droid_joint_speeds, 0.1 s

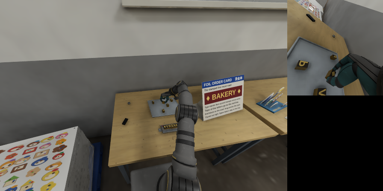R joints 25 56 -1 48 40 73 -91, 605 -140 53, 0 0 -100, 59 81 0, 10, tips 13 22 104, 13 54 105, 6 36 57. Torso joints 462. Base. Camera 25 143 626, 76 -14 -63, -18 -98 0

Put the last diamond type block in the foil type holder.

[0.14, -1.08, -0.10, 1.61, 0.13, -0.65, 0.04, 1.00, 0.000, 0.000, 0.000, 0.000, 0.000, 0.000, 0.000, 0.000, 0.000, -0.001, 0.000, 0.000, 0.00]
